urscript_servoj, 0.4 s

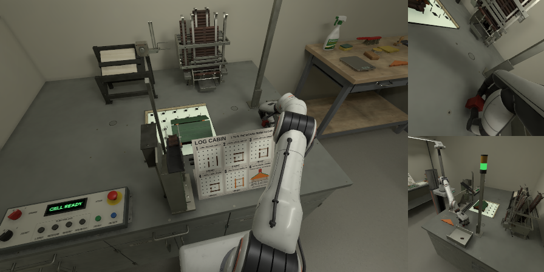R joints 34 70 50 27 34 -82, 794 -421 821, 3 -20 -98, 99 15 0, 9, tips 25 44 155, 25 86 156, 9 61 93, -14 58 83, -30 58 75. Torso joints 575. Base. Head -12 47. Camera 21 138 1642, 67 -14 -73, -21 -98 0
servoj([0.6003, 1.2173, 0.8713, 0.4684, 0.6018, -1.4345])
rq_move(239)
set_thumb([0.025, 0.044, 0.155])
set_index([0.025, 0.086, 0.156])
set_middle([0.009, 0.061, 0.093])
set_ring([-0.014, 0.058, 0.083])
set_little([-0.030, 0.058, 0.075])
set_torso([0.575])
set_base([0.000, 0.000, 0.0000])
set_head([-0.2077, 0.8206])

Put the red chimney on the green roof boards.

servoj([0.5738, 1.1509, 0.8961, 0.4210, 0.7030, -1.4880])
rq_move(255)
set_thumb([0.025, 0.049, 0.153])
set_index([0.026, 0.081, 0.154])
set_middle([0.009, 0.064, 0.089])
set_ring([-0.014, 0.060, 0.079])
set_little([-0.031, 0.060, 0.072])
set_head([-0.2053, 0.8191])
